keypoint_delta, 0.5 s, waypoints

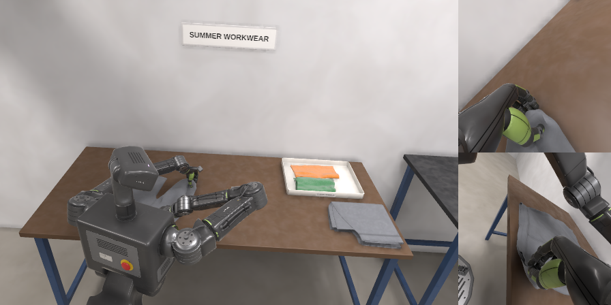R -250 1092 1117, -9 99 7, -84 -11 53, 0, tips 16 43 123, 22 57 125, 4 56 124, -12 52 121, -28 53 110. L -148 1137 1518, 5 100 -1, -31 1 -95, 31, tips 15 -25 123, 21 -70 125, 4 -72 125, -12 -71 122, -28 -73 109. Base. Camera 1154, 2 52 85, 100 -5 0

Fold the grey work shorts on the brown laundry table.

R500500501504501497497500501t500513495i499490496m500497499r500500500l500500500 L501503499509500532489500473t503471492i499519496m500513497r500510500l500510500 B500500500
